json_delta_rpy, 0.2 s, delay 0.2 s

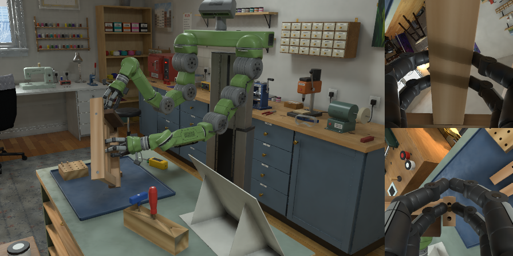R 607 -272 367, 64 -2 -77, -70 -44 -57, 0, tips 19 -6 146, 18 7 146, -18 10 147, -18 -9 147. L 757 -105 243, 59 -79 -16, 71 42 56, 42, tips 18 31 144, 18 -28 144, -18 -28 144, -18 31 145. Base. Camera 1688 1002 747, -78 -56 -28, -58 81 2

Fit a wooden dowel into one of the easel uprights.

{"right": {"position": {"x": 2.1, "y": -0.1, "z": 0.4}}, "left": {"grip": 0.22, "index": {"index_x": 0.0, "index_y": 0.0, "index_z": 1.0}, "middle": {"middle_x": 0.0, "middle_y": 0.0, "middle_z": 1.0}, "ring": {"ring_x": 0.0, "ring_y": 0.0, "ring_z": 1.0}}}
